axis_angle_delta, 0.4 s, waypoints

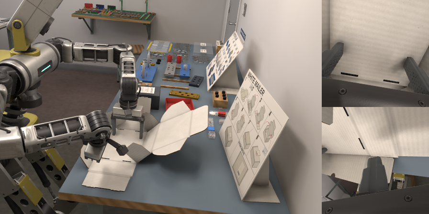R 381 -231 66, -16 52 -84, -12 -85 -51, 0. L 425 11 15, 0 0 -100, -100 2 0, 100. Base. Camera 654 -1108 677, -8 90 -43, 99 12 7

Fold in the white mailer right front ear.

right position: -7.9 -1.5 -1.1; rotation: -0.59 0.79 0.17 3.4
left position: -0.1 0.0 -1.1; rotation: -0.43 -0.72 0.54 0.2; gripper: 10.0
base: 0.0 0.0 0.0
